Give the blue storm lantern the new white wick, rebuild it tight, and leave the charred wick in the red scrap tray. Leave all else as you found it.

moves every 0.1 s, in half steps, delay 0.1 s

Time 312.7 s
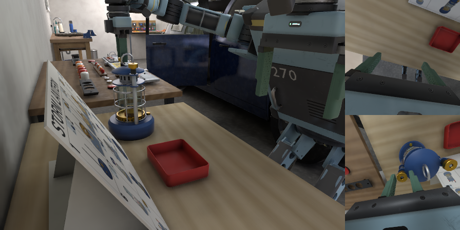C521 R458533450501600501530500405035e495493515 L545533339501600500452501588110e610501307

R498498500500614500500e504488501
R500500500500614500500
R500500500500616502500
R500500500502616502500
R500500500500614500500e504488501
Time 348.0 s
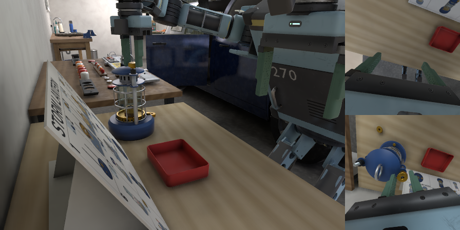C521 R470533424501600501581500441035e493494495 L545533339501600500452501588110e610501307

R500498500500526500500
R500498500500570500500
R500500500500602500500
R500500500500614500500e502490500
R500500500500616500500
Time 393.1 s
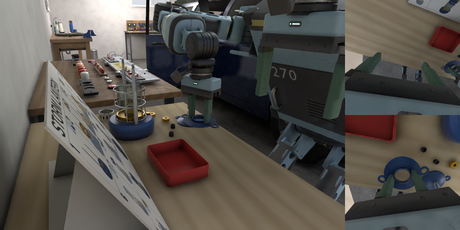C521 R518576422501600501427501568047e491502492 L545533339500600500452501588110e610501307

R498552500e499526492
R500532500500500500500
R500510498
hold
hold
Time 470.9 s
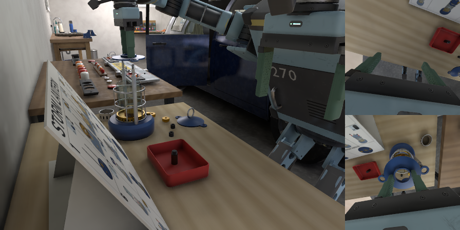C521 R464528437501600500457500590047e495486506 L544533338501600500451501587110e610501307

R500554500
R500530500
R500512500
hold
hold
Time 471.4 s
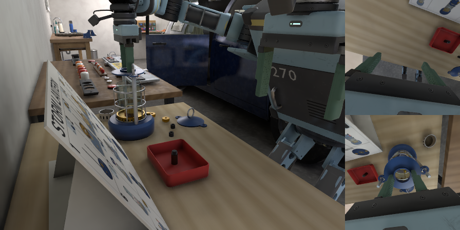C521 R464538437501600500457500590047e494490507 L544533338500600500452501587110e610501307

hold
R500508500
R500518500
R500526500
R500526500
R500524500e501502504
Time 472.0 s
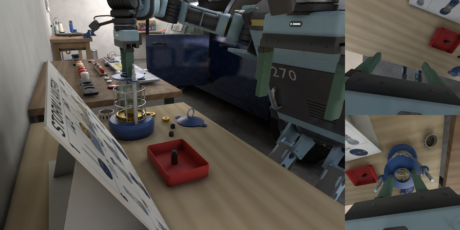C521 R464542437501600501457500590047e493492507 L544533338501600500451501587110e610501307

R500522500
R500512500
R500504500
hold
hold
R500500500500500500513
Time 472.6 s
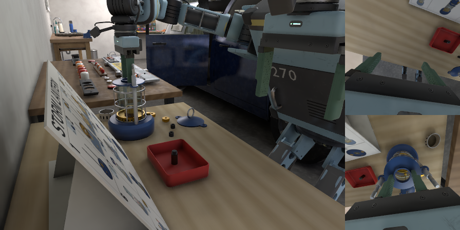C521 R464546437501600500457500590047e493493508 L544533338500600500452501587110e610501307

hold
hold
R500496500
R500478500
R500456500
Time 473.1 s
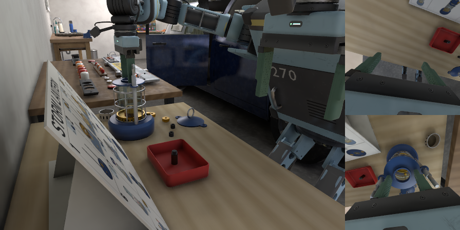C521 R464545437501600500457500590060e493493508 L544533338501600500451501587110e610501307

R500428500
R498414502500498500510
R486430516500496500500
R468458533502492500500
R445484554502488500500
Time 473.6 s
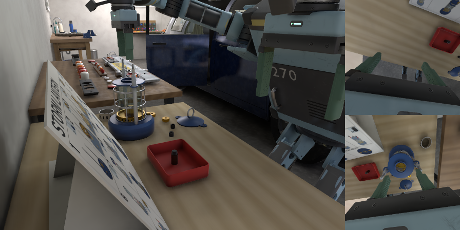C521 R462528439501600500455500589070e495487507 L544533338500600500451501587110e610501307

R429496570500486500500
R422508580500486500500
R424516577500486500500
R433540568500484500500e496518513
R443566556500482502500
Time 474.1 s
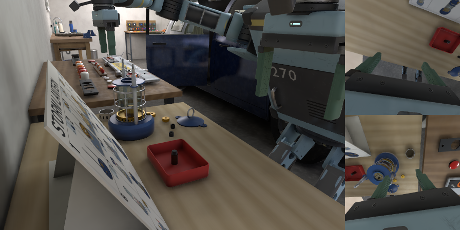C521 R443529458501600500444501583070e495489511 L544533339500600500452501587110e610501307

R461588538502482502500
R479602521502484500500
R493608507500484500500
R498610500500486500500
R500610500500486502500
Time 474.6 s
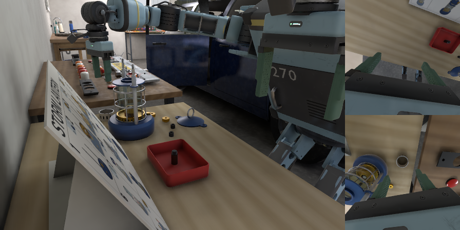C521 R436554465501600501432501573070e493500515 L544533338500600500451501587110e610501307

R500606498500486502500
R500582500498490500500
R500556500498494500500e498518498
R500528500
hold
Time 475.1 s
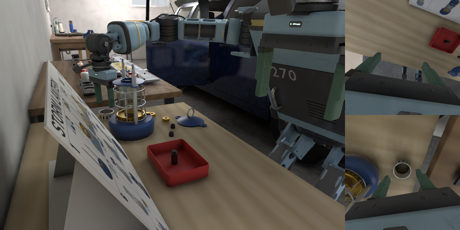C521 R436577465501600500425500567070e492510515 L544533338501600500452501587110e610502307

hold
hold
R500520500
R500542500
R500548500
R500536500
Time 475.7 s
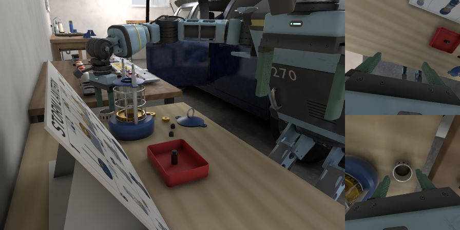C521 R436581465501600500426500567070e492512515 L544533338500600500451501587110e610502307

R500520500
hold
hold
R500500500500500500460
R500500500500500500460
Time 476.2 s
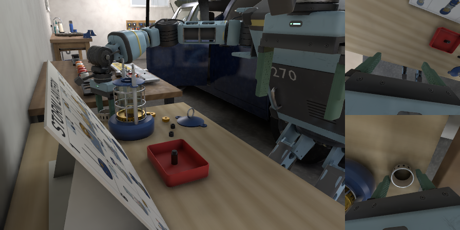C521 R436586465501600500426500567070e492514514 L544533338500600500452501587110e610502307

R500500500500500500460
R500500500500500500490
R500500500500500500490
R500500500500500500490
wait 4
R500488500
R500472500500498500500
R500440500500494500500
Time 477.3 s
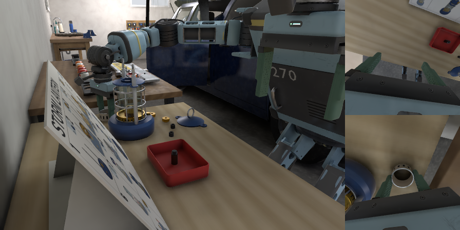C521 R436585465501600500426500567055e492514514 L544533338501600500451501587110e610502307

R500412500500492500500
R502396500500490500500
R502394500502490498500
R500392500502488498500e505452493 Le502500500
R500392498500488500500e505452491
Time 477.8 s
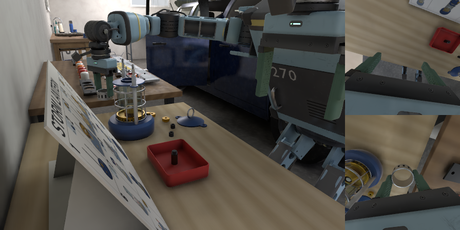C521 R436563465501600500421500561055e493505516 L544533338500600500451501587110e610502307

R502394498500488500500e507452489
R504396497500488500500
R512394486500488500500
R527406474500486500500
R544426453500486500500
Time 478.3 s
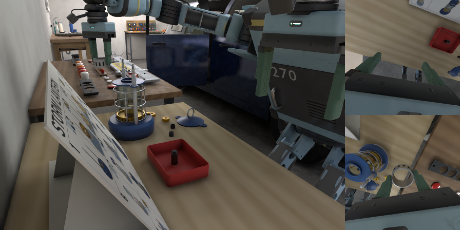C521 R437534464501600500414501551055e494492513 L544533339500600500451501587110e610502307

R560448439500486500500
R571472430502486498500
R574488425500488498500
R572500425500488498500e501488478
R566504434500490500500e501490480
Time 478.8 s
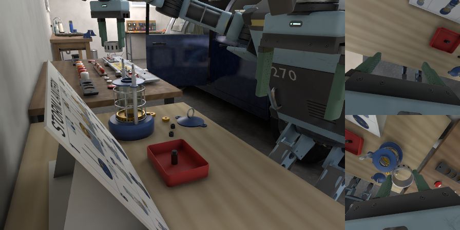C521 R453522448501600501408500540055e495486508 L544533338501600500451501587110e610502307

R548512453498492500500e500494488
R527520474498494500500e497504494
R509516491
R502508498
hold
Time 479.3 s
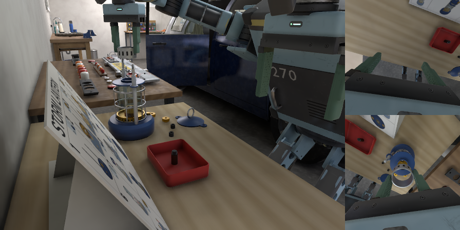C521 R464525437500600501406500534055e495486505 L544533339501600500452501587110e610502307

hold
R500510500
R498526500
R498544500
R498556500
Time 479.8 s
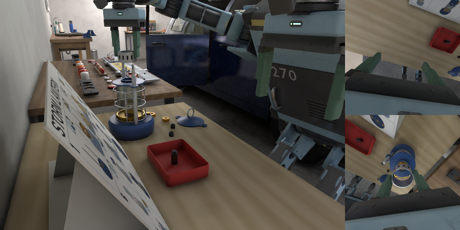C521 R464529437500600500406500534055e495487505 L544533338500600500452501587110e610502307

R500556500
R500548500
R500540500
R500532500
R500518500
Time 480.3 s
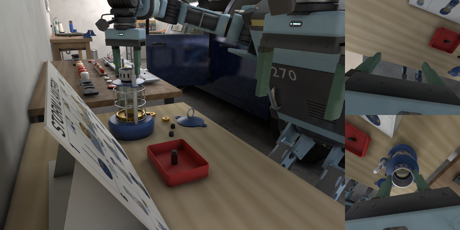C521 R464542437501600500406500534055e493493507 L544533338500600500451501587110e610502307

hold
hold
R500502502500500500515
R500500500
hold
R500494500
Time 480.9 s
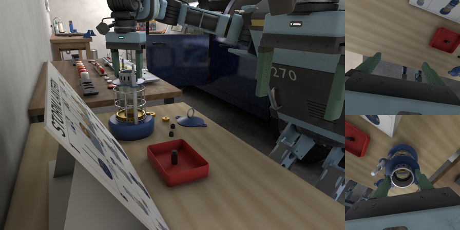C521 R464543437501600500406500534070e493494507 L544533338501600500451501587110e610502307

R500474500
R502456502500500500460
R521456507500504500460
R543468516500508498461e512476527
R569482529500510500500
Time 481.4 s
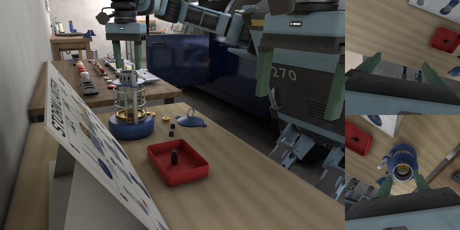C521 R466536438501600500406500535049e494491508 L544533338501600500451501587110e610502307

R590494536500512500500
R600500538500512500500
R602502538500512498500
R603508540502514498500
R598518539502516498500e517502546
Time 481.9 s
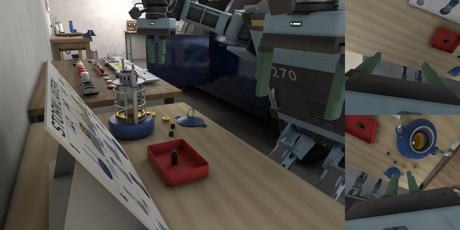C521 R488534447500600500410500544024e498489522 L544533338500600500452501587110e610502307

R592536536500516498500e516504540
R583556533500516498500
R564578525500518498500
R545594518500518498500
R526604511500514500500
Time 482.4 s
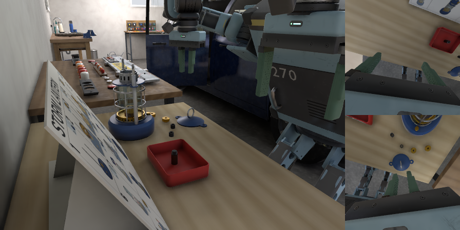C521 R511546456500600500418500558024e501492532 L544533339500600500451501587110e610502307

R513602506502512500500e489534493
R504582501500510500500
R500554500500506500500
R500528500
hold
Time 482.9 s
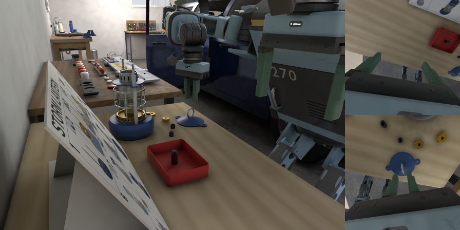C521 R515569457501600501425500566024e498501531 L544533338501600500451501587110e610502307

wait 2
R500500500
R500502500
R500516500
R500532502
R498548502
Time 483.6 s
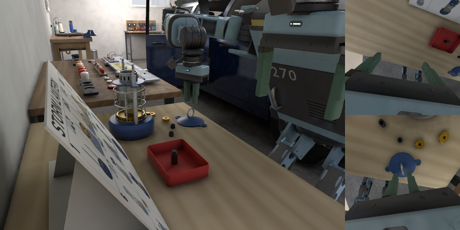C521 R515571457501600501425500566024e498503531 L544533338500600500452501587110e610502307

R498556500
R500546500
R502530500
R500516500
R500506500
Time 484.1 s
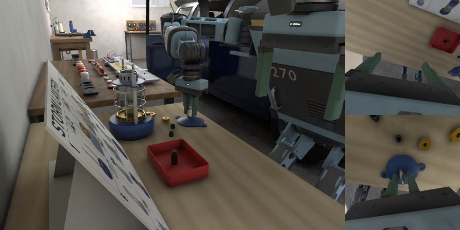C521 R515583458501600501425500566024e497508529 L544533338501600500452501587110e610502307

hold
R500498500500500500476
hold
R500500500
hold
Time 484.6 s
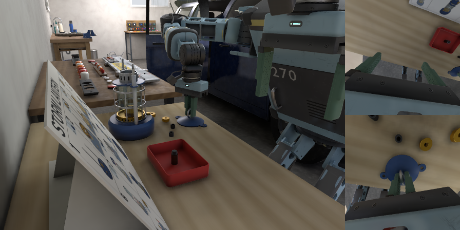C521 R515583458501600501425500566006e497509529 L544533338500600500452501587110e610502307

hold
hold
R500488500e501488504
R500472500500502500500e503478504
R500442500500506500500
R500414500500508500500
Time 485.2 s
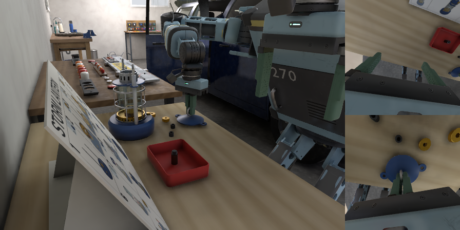C521 R515581458501600501425500566005e497507530 L544533338501600500451501587110e610502307

R500398500500510500500
R500392498500510500500e513452508
R500392498500510500500e515448504
R500394498500510500500e515450504
R500394500500512498500
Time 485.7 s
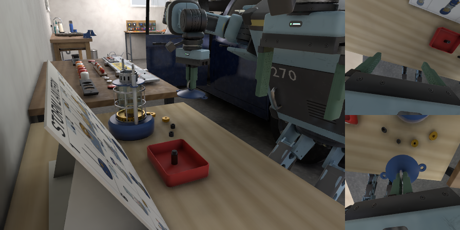C521 R515555458500600500431500573005e500495533 L544533338501600500452501587110e610502307

R496394499500512498500
R485398494502512500500
R470404486502512500500
R446420477500514500500e503464475
R427436472500514500500
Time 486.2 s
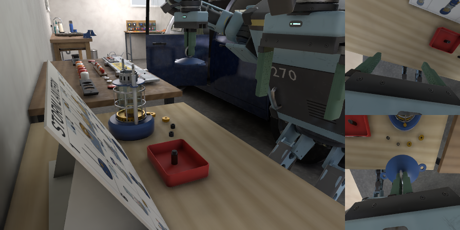C521 R511527456501600501440500580005e503485531 L544533338501600500451501587110e610502307

R413458468500514502500
R406480465500512502500
R402494463500512502500
R400500462500512502500e485496448
R404502463500510502500e486496445
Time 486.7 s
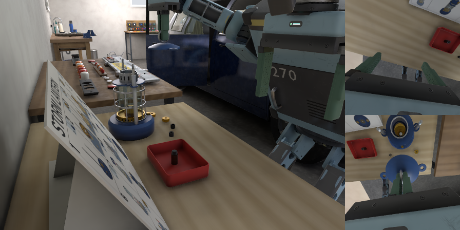C521 R489517447502600501450500587005e500481520 L544533338501600500452501587110e610502307

R413504468500508502500e487502447
R438514478500508502500e489508463
R464524487500506502500e494508483
R485518494
R496506499
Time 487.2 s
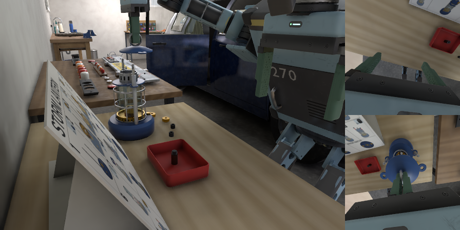C521 R470519440501600501457500590005e497481509 L544533338501600500452501587110e610502307

hold
hold
R494502497
R485506492
R476508487
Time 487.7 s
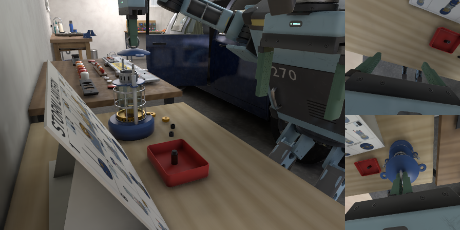C521 R468520439501600501457500590005e497482508 L544533339500600500452501587110e610502307

R472510488
R481514493
R494518497
R500526500
R500532500
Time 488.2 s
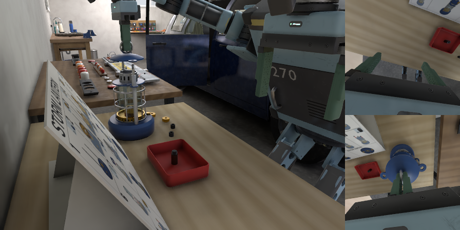C521 R464524437501600501457500590005e496483505 L544533338501600500451501587110e610502307

R500524500
hold
hold
hold
R500502500
hold
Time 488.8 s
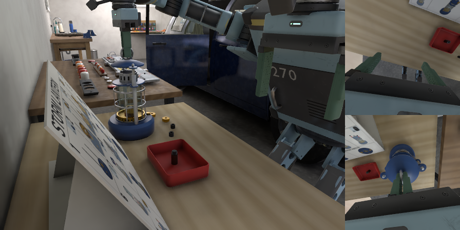C521 R464528437501600501457500590005e495485505 L544533338500600500451501587110e610502307

R500502500
R502500498
R502500500
R502500502
hold
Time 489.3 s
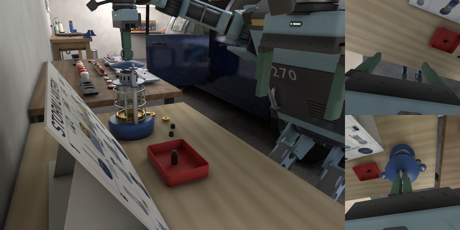C521 R464529437501600501457500590005e495486505 L544533338501600500451501587110e610502307

R498500502
R498500500
hold
R500502498
R502504500
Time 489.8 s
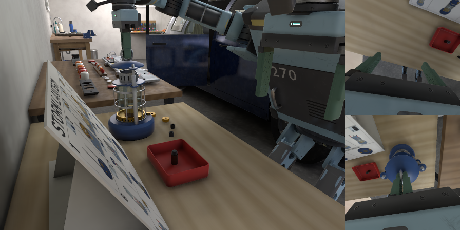C521 R464529437501600501457500590005e495486506 L544533338501600500452501587110e610502307

R502510500
R500516500
R500518500
R500516500
R500510500
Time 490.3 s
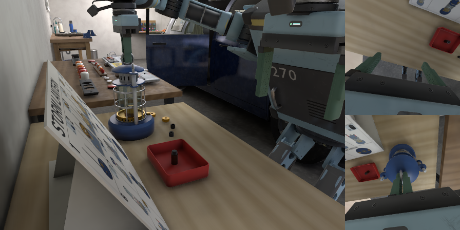C521 R464532437501600501457500590005e495487506 L544533338501600500452501587110e610502307

hold
hold
R500502500500500500519
hold
hold
hold
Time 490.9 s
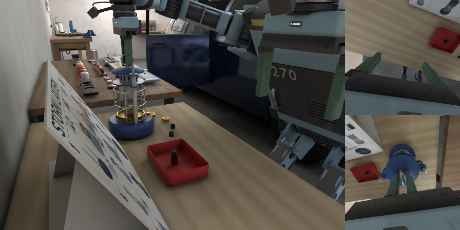C521 R464533437501600501457500590024e494488506 L544533338501600500451501587110e610502307

R500492500
R500482500
R500464500
R500448500
R512444496500496500506
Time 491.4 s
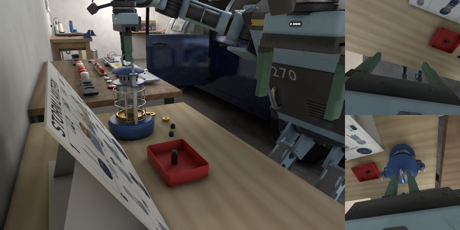C521 R464529437501600501457500590024e495486506 L544533338501600500451501587110e610502307

R531458492500490500500e510474497
R554474484500482500500
R580490477500478500500
R595502473500476500500
R599514470500474498500
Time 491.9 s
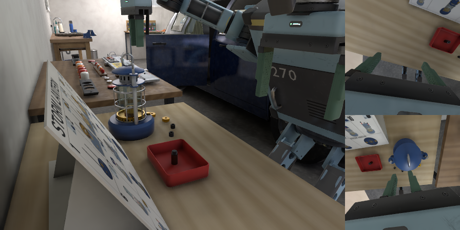C521 R475520434500600500447500585030e497481505 L544533338501600500451501587110e610502307

R589532473500470498500
R574560480500468498500
R550584485500468498500e489526495
R525598492500472498500
R508602497500474500500
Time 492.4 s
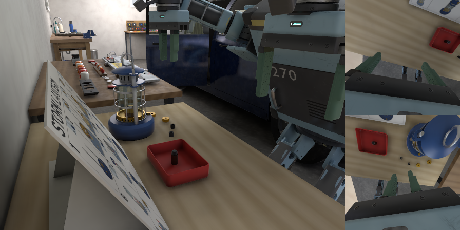C521 R496532428501600501426500567030e496484504 L544533338501600500452501587110e610502307

R500604500498474500500
R498606500500476500500
R500606502500476500500e488550498
R500604500500476500500e491542493
R500602500500476500500 Le504494499
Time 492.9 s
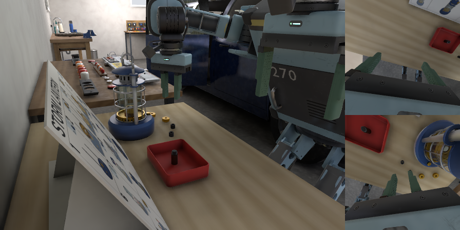C521 R497560428501600501412500548030e492497503 L544533339500600500451501587110e610502307

R500590500500478500500
R498562500498484500500
R500542502500492500500
hold
R500502500500498500500
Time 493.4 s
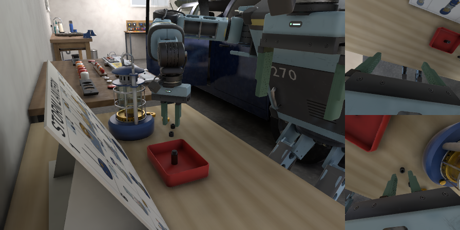C521 R497580428501600501406501533030e490506501 L544533339501600500452501587110e610501307

R500498500
hold
R500510500
R500526500
R500536500
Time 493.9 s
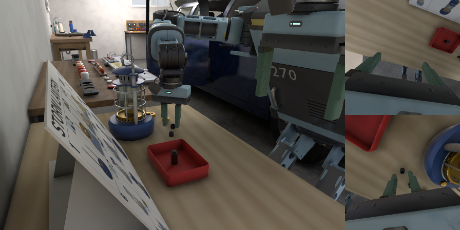C521 R497581428501600501405501532030e490507501 L544533338500600500452501587110e610501307

R500536500
R500526500
hold
hold
R500500500500500500470
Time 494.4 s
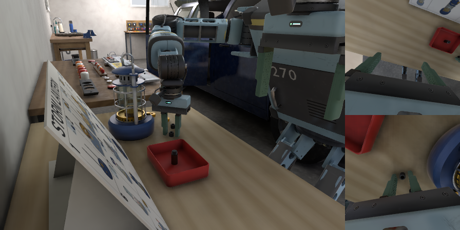C521 R497588428501600501405501532030e490511500 L544533338501600500451501587110e610501307

hold
hold
hold
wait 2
R500488500
R500472500
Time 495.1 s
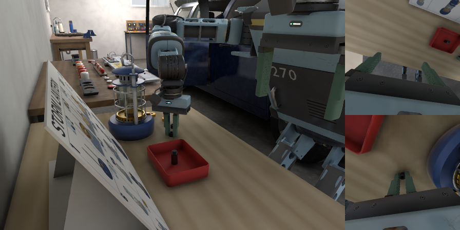C521 R497588428501600501405501532015e490511500 L544533338500600500452501587110e610501307

R500442500500492500500
R500416500500482500500
R500402500500478500500
R500398500500478500500
R500396498500476500500e509450507
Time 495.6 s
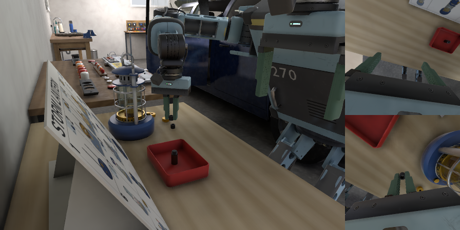C521 R497572428501600501402500522015e491503503 L544533338500600500452501587110e610501307

R500396498500476500500e510450503
R500398500500476498500e511456505
R500398500500476498500e512456500
R500398500500478500500
R498400498502476500500
